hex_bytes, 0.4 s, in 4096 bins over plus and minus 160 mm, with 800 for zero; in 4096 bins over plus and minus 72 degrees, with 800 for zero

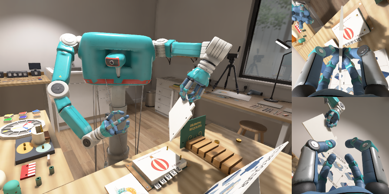R -78 289 631, 75 -64 -18, -35 -14 -93, 30, tips 0 -21 123, 21 0 123, 0 22 123, -22 0 123. L 164 179 600, -44 90 1, 64 31 71, 5, tips 0 10 119, 9 0 119, 0 -9 120, -10 0 120. Base. Camera 477, 1 29 96, 100 -5 0

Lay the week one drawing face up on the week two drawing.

800800800800800800C368008008008008008008008008008008008009D248EA679039185CEFFF800800800800800800800800800800800800800800800
